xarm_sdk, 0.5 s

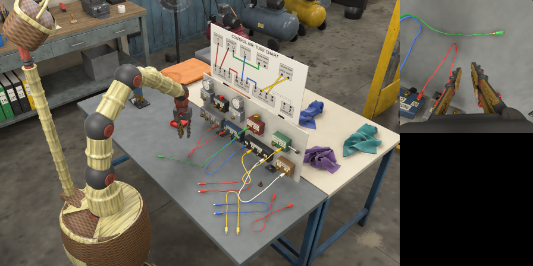R 627 46 123, 8 2 -100, -37 93 -1, 26. Base. Camera -584 -1046 1394, 61 50 -61, 62 -78 -2
arm.set_servo_cartesian([626.5, 45.8, 123.3, -179.5, 4.5, -158.4])
arm.set_gripper_position(169)
base.move(0.0, 0.0, 0.0)

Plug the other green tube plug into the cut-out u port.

arm.set_servo_cartesian([562.4, 81.1, 112.3, -180.0, 4.9, -115.0])
